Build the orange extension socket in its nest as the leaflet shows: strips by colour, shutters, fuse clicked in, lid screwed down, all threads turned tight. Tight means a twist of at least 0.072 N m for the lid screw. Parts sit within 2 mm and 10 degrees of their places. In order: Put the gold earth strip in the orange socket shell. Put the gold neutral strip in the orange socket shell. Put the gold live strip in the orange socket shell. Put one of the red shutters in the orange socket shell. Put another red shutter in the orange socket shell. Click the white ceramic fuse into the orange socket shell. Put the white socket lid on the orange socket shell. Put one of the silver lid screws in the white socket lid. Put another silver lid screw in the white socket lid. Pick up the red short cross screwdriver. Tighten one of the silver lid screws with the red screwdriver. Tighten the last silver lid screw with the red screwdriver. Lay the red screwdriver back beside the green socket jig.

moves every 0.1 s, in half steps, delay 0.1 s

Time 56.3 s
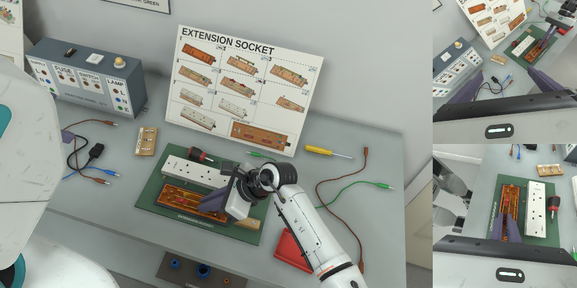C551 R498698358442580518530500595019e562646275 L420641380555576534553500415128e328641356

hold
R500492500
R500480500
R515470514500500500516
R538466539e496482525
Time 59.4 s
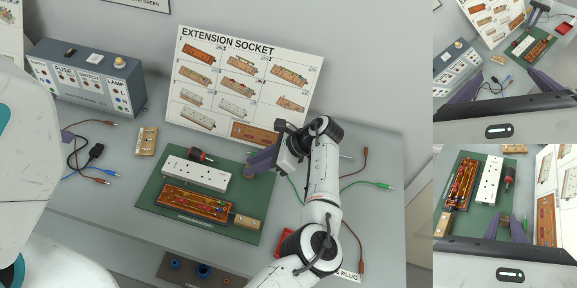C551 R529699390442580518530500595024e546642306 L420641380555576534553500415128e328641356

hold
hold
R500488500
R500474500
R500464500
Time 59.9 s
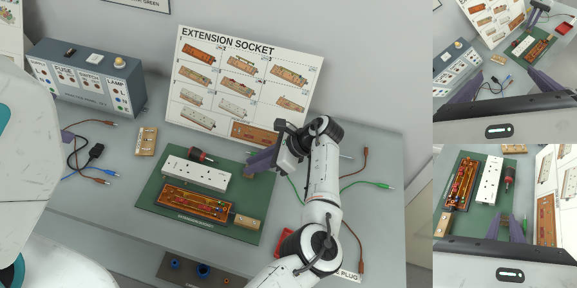C551 R529697390443580518531500595024e546641305 L420641380555576534553500415128e328641356

R494460499
R464462487
R428472471501500502500
R411484461
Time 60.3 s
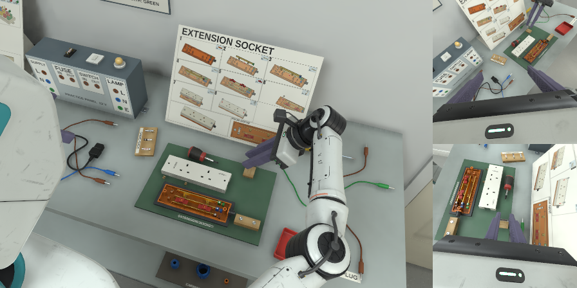C551 R524689388443580519531500595024e551640300 L420641380555576534553500415128e328641356

R406492461501500504500
R404498462
R404500462
R406504461500498503500
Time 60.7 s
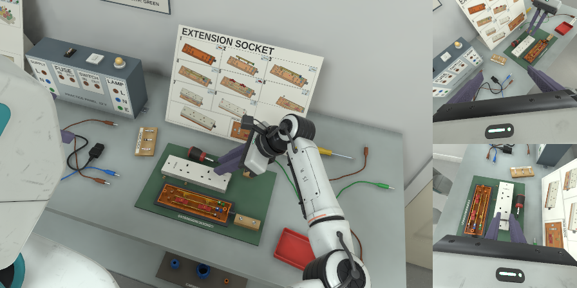C551 R503688380442579519531499595024e555643292 L420641380555576534553500415128e328641356

R406508461e504504492
R406514461500500503500
R411516465501500504500
R431522473
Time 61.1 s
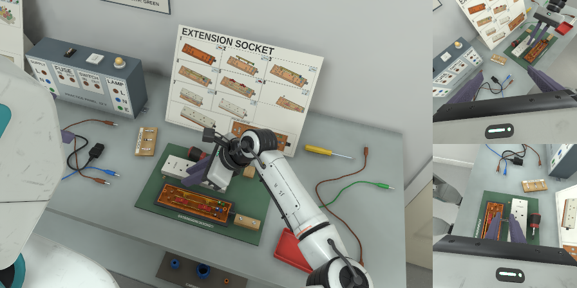C551 R482690371441579519531499595024e556645291 L420641380555576534553500415128e328641356

R456524482
R479514491
hold
hold
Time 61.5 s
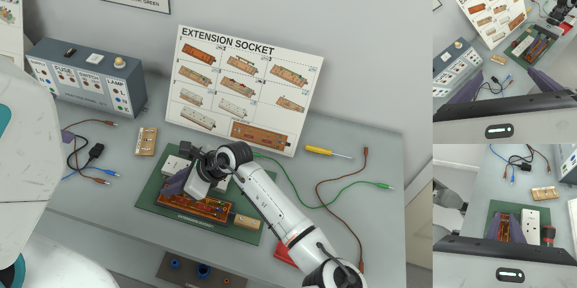C551 R474694368440578519530500595024e555647292 L420641380555576534553500415128e328641356

hold
hold
R500510500
R500518500
R500518500
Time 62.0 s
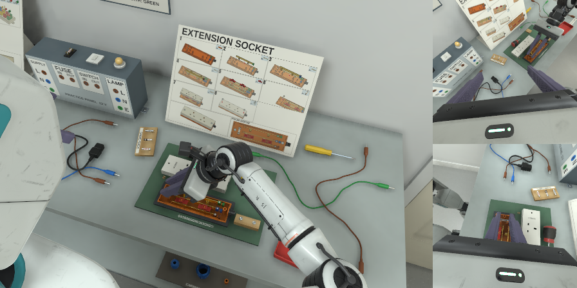C551 R474695368440578519530500595024e555648291 L420641380555576534553500415128e328641356

R500514500
R500510500
R500510500
R500514500
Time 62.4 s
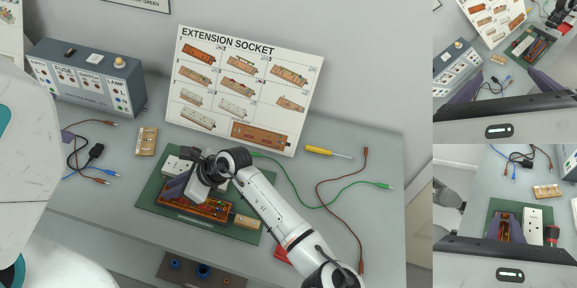C551 R474697368440578520530499595024e555649291 L420641380555576534553500415128e328641356

R500514500
R499514498
hold
hold
R499506498
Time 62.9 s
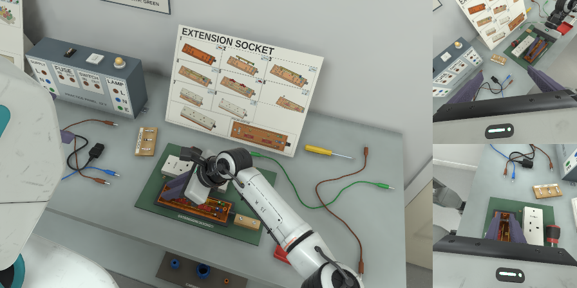C551 R474698368440577520530499595024e555649291 L420641380555576534553500415128e328641356

R499502498499500498510
R499502498499500498509
hold
R499502498
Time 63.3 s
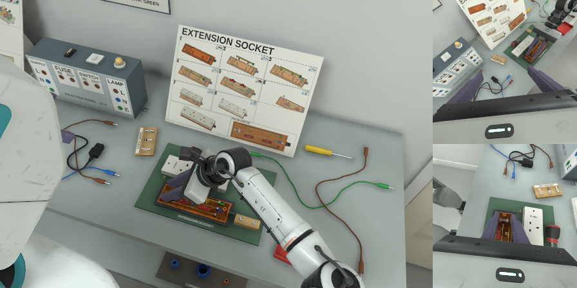C551 R474698368440578519530500595034e554649291 L420641380555576534553500415128e328641356

R501496502
R500486500
R503472505500500500531
R527462527499500498500
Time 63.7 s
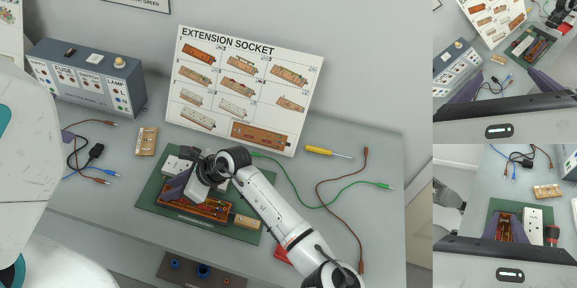C551 R474695368440578519531500595033e555648292 L420641380555576534553500415128e328641356

R552462552498502497500
R565476567498502494500
R566496568498502494500
R550516553499502496500
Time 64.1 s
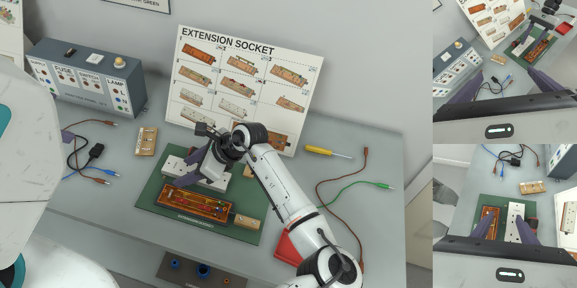C551 R487690381443580518531500595064e551644299 L420641380555576534553500415128e328641356

R532526531500502497500
R515520514500502497500
R505508504
R500502500
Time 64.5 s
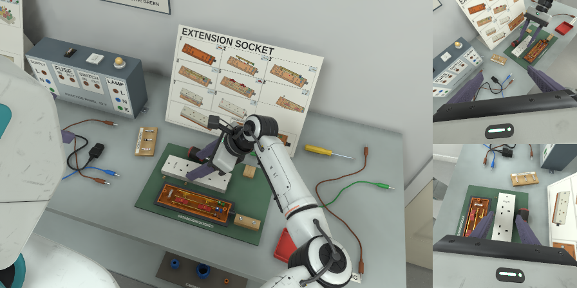C551 R491694385444581519532500595064e550645301 L420641380555576534553500415128e328641356

hold
R500504500
R500516500
R500528500
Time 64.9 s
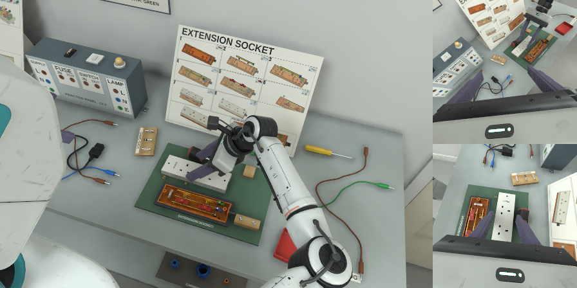C551 R492695385445581519532500595064e550645300 L420641380555576534553500415128e328641356

R500530500
R500522500
R500512500
hold
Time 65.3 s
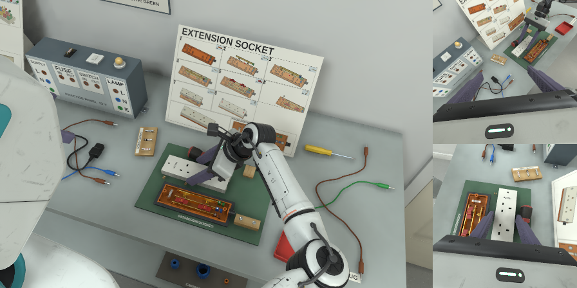C551 R492700385445581519532500595064e549647300 L420641380555576534553500415128e328641356

hold
R500500500500500500460
R500500500500500500460
R500500500500500500460
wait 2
R500498500500500500490
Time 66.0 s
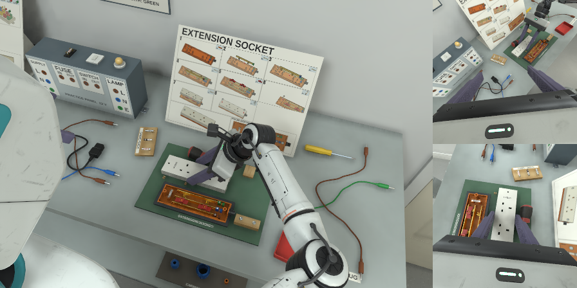C551 R492700385445581519532500595057e549648300 L420641380555576534553500415128e328641356

R500498500500500500490
R500500500500500500490
R500500500
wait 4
R500488500
R500476500
R500464500
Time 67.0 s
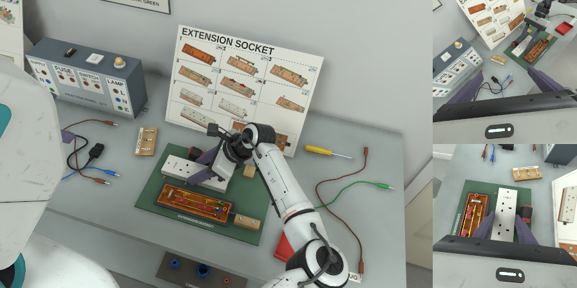C551 R492698385445581519533500595057e549646300 L420641380555576534553500415128e328641356

R500458493
R500456466
R500464431500498500500
R501482411
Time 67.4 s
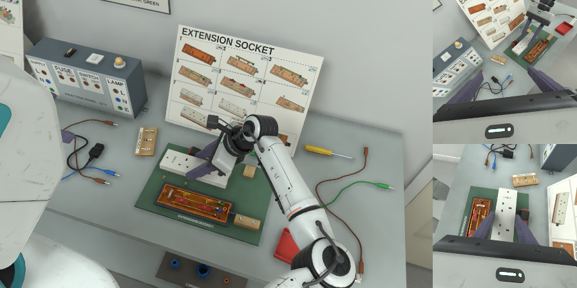C551 R491690380445581519533499595057e554643295 L420641380555576534553500415128e328641356

R499502410498496501500e537498432
R498520432e527500444
R499530457
R499520481
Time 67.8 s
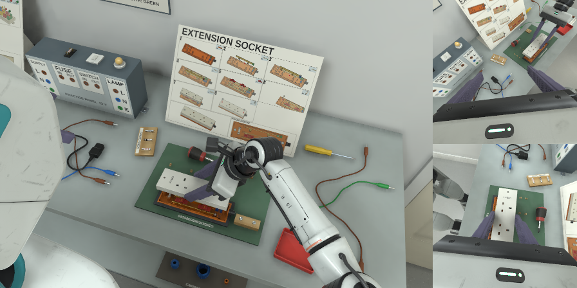C551 R491691364445581519531499595057e560643283 L420641380555576534553500415128e328641356

R501508494
R500502500
hold
hold
